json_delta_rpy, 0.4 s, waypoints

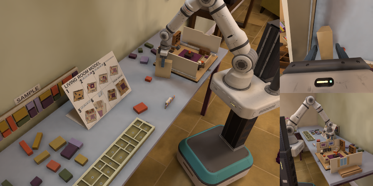R 310 -428 100, 0 0 -100, 66 75 0, 60. Base. Camera 1087 750 1102, -33 -66 -68, -90 44 1

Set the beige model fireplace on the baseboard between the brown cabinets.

{"arm": {"position": {"x": 0.1, "y": 0.0, "z": 0.2}, "rotation": {"roll": -0.1, "pitch": 0.1, "yaw": -0.7}, "grip": 0.29}}
